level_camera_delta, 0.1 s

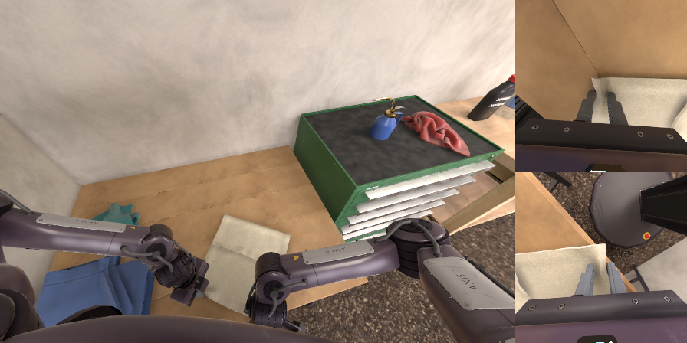R 3 713 67, -9 100 4, -32 1 -95, 21. L -175 713 133, 11 99 -3, 32 -1 95, 21. Base. Head 9 49. Camera 1508, 0 75 66, 100 0 0

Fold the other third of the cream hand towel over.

R500502500499500501498 L498504498499500500498 B500500500
